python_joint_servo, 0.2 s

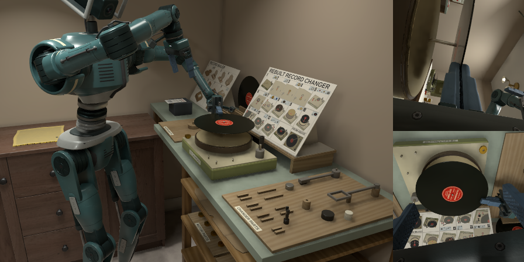R joints 108 8 -77 99 -79 89 -143, 367 86 367, 15 23 -96, -84 54 -1, 110. L joints 75 77 -122 90 32 60 -56, 441 307 151, 50 -87 0, 0 1 100, 1. Torso joints 494. Base. Camera 918 -1005 583, -39 85 -35, 91 42 1
right.servo_j([1.885, 0.145, -1.345, 1.733, -1.386, 1.558, -2.496])
right.gripper.move(0.110)
left.servo_j([1.315, 1.339, -2.123, 1.571, 0.559, 1.048, -0.973])
left.gripper.move(0.001)
torso.move(0.494)
base.move(0.000, 0.000, 0.000)

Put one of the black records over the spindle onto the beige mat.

left.servo_j([1.297, 1.325, -2.122, 1.554, 0.570, 1.059, -0.988])
left.gripper.move(0.000)
